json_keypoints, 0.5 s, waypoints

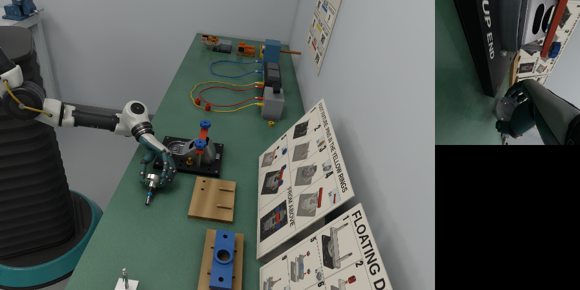R 421 -500 847, -43 -71 -56, 86 -52 0, 54, tips 16 12 124, 21 79 125, 4 83 125, -13 77 122, -28 79 109. Base. Camera 247 -1192 1511, 38 71 -59, 91 -41 10
{"arm": {"points": [471.8, -414.7, 914.0, 389.1, -480.8, 846.5, 452.3, -518.9, 846.8], "thumb": [16.0, 12.2, 124.4], "index": [21.2, 79.1, 125.4], "middle": [3.6, 82.6, 125.1], "ring": [-12.9, 77.4, 121.6], "little": [-28.0, 78.7, 109.3]}, "base": [0.0, 0.0, 0.000]}

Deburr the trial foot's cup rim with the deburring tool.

{"arm": {"points": [473.0, -414.0, 936.0, 396.8, -482.9, 867.3, 447.4, -513.4, 867.2], "thumb": [17.0, 48.2, 116.2], "index": [20.4, 57.5, 121.3], "middle": [3.9, 70.0, 123.1], "ring": [-11.8, 71.5, 120.6], "little": [-28.0, 76.2, 109.3]}, "base": [0.1, 0.1, 0.000]}
